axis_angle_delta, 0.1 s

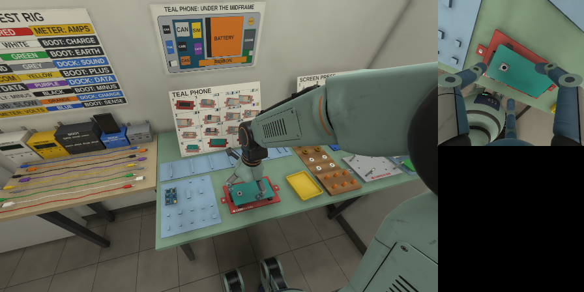R 334 23 876, -1 0 -100, 0 -100 0, 93, tips 0 -55 147, 47 27 147, -47 27 147. Base. Head -14 46. Camera 62 190 1396, 68 -17 -72, -25 -97 0

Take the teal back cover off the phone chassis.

position: 0.0 0.0 -1.1; rotation: 0.07 -0.99 -0.16 0.1; gripper: 9.3; thumb: 0.0 0.0 0.0; index: 0.0 0.0 0.0; middle: 0.0 0.0 0.0
head: -0.1 0.0
